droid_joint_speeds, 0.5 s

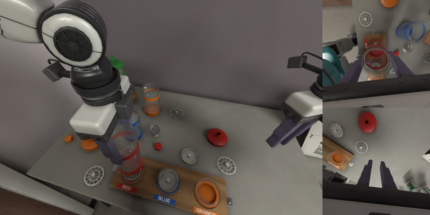R joints 103 71 -91 121 100 -98 36, 369 -310 178, 0 0 -100, 26 -97 0, 25. L joints 143 27 -126 125 128 -62 157, 324 112 199, 0 -1 -100, 99 -10 0, 75. Torso joints 391. Base. Head 3 45. Camera 151 5 512, 70 4 -71, 5 -100 0

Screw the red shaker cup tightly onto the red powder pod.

[0.00, 0.00, 0.00, 0.00, 0.00, 0.00, 0.00, 0.81, -0.03, -0.01, -0.06, 0.06, -0.08, 0.09, 0.11, 0.51, 0.000, 0.000, 0.000, 0.000, 0.00, 0.00]
